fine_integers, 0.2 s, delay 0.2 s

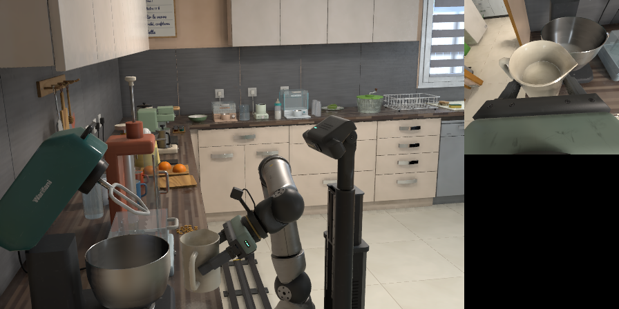R 337 350 201, 86 0 -50, 0 -100 0, 83. Base. Camera 387 1327 673, -12 -97 -23, -99 13 -3
33750,35047,20063,27242,20,15639,8292,0,0,0

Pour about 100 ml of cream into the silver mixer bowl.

33630,35014,20218,27222,16,15703,7267,-13,3502,6
